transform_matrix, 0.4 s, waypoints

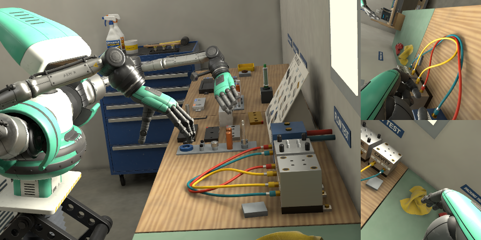R 437 -263 1143, 0 0 -100, 100 0 0, 96, tips 15 -12 123, 21 106 124, 4 106 125, -13 107 122, -28 104 102. L 580 297 1031, 44 -10 -89, 19 98 -2, 8, tips 18 -31 106, 18 -64 108, 6 -44 74, -10 -40 66, -21 -39 59. Base. Camera 646 -1456 1537, -14 95 -28, 99 11 -10
right matrix: 0.000 1.000 -0.001 0.437 1.000 0.000 0.001 -0.263 0.001 -0.001 -1.000 1.143; gripper: 0.096; thumb: 0.015 -0.012 0.123; index: 0.021 0.106 0.124; middle: 0.004 0.106 0.125; ring: -0.013 0.107 0.122; little: -0.028 0.104 0.102
left matrix: -0.878 0.191 0.438 0.580 0.163 0.982 -0.100 0.297 -0.449 -0.016 -0.893 1.031; gripper: 0.008; thumb: 0.018 -0.031 0.106; index: 0.018 -0.064 0.108; middle: 0.006 -0.044 0.074; ring: -0.010 -0.040 0.066; little: -0.021 -0.039 0.059
base: 0.000 0.000 0.000

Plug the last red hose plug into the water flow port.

right matrix: 0.000 1.000 0.000 0.437 1.000 0.000 0.000 -0.263 0.000 0.000 -1.000 1.143
left matrix: -0.881 0.194 0.432 0.574 0.165 0.981 -0.103 0.297 -0.444 -0.020 -0.896 1.037; index: 0.017 -0.065 0.108; middle: 0.006 -0.044 0.073; ring: -0.010 -0.041 0.065
